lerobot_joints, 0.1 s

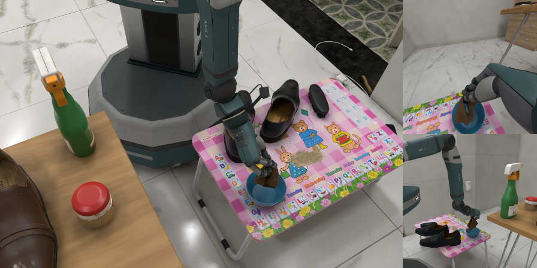R joints -51 65 109 -45 59, 394 470 442, -13 66 -74, 99 13 -6, 0, tips 9 40 125, 21 45 124, 4 53 127. Torso joints 350. Camera 893 430 1202, -57 -17 -80, -28 96 0
{"j1.pos": -50.9, "j2.pos": 65.1, "j3.pos": 109.0, "j4.pos": -45.1, "j5.pos": 59.0, "grip.pos": 0, "thumb_x.pos": 9.0, "thumb_y.pos": 40.5, "thumb_z.pos": 124.9, "index_x.pos": 21.1, "index_y.pos": 45.0, "index_z.pos": 123.7, "middle_x.pos": 3.6, "middle_y.pos": 53.3, "middle_z.pos": 127.1, "t1.pos": 349.9}

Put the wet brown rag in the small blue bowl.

{"j1.pos": -50.6, "j2.pos": 69.7, "j3.pos": 104.9, "j4.pos": -44.7, "j5.pos": 59.8, "grip.pos": 0, "thumb_x.pos": 15.4, "thumb_y.pos": 53.0, "thumb_z.pos": 121.5, "index_x.pos": 20.5, "index_y.pos": 41.8, "index_z.pos": 122.0, "middle_x.pos": 4.3, "middle_y.pos": 46.5, "middle_z.pos": 123.8, "t1.pos": 349.8}
